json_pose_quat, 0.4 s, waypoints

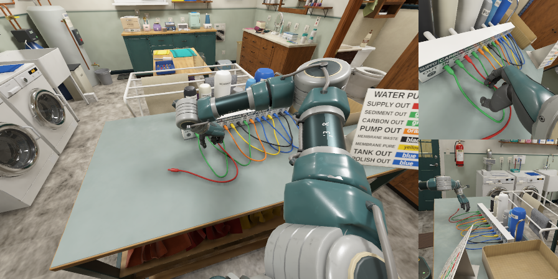R 486 -317 936, 7 3 -100, 4 -100 -3, 30, tips 15 24 124, 24 70 125, 6 69 125, -10 40 66, -21 39 59. Base. Head -36 43. Camera 120 -53 1379, 59 -43 -68, -59 -81 0
{"arm": {"position": [0.486, -0.317, 0.936], "rotation": [0.014, -0.999, -0.018, -0.036], "gripper": 0.030, "thumb": [0.015, 0.024, 0.124], "index": [0.024, 0.070, 0.125], "middle": [0.006, 0.069, 0.125], "ring": [-0.010, 0.040, 0.066], "little": [-0.021, 0.039, 0.059]}, "base": [0.000, 0.000, 0.000], "head": [-0.627, 0.749]}

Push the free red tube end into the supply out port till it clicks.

{"arm": {"position": [0.480, -0.239, 0.926], "rotation": [0.015, -0.965, -0.259, -0.032], "gripper": 0.031, "thumb": [0.015, 0.023, 0.124], "little": [-0.022, 0.039, 0.060]}, "base": [0.000, 0.000, 0.001]}
